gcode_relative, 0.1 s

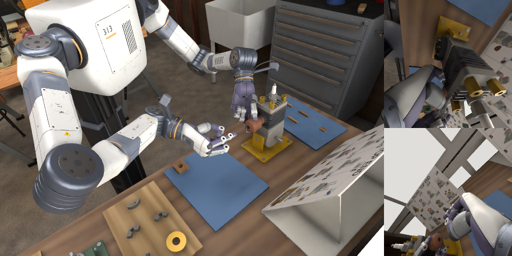R 511 -99 186, 76 64 -13, 61 -77 -21, 0, tips 21 45 81, 17 48 125, 6 44 75, -10 40 66, -22 39 59. L 546 11 147, 41 -90 -12, 11 -8 99, 34, tips 15 -22 124, 22 -71 125, 6 -71 125, -10 -43 56, -22 -42 51. Base. Camera 659 -577 668, -37 65 -67, 91 41 -10

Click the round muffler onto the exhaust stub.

T1 G91 G1 X4.1 Y15.9 Z-8.2
T2 G91 G1 X0.0 Y0.0 Z0.0 A0.0 B0.0 C0.0 S19.3
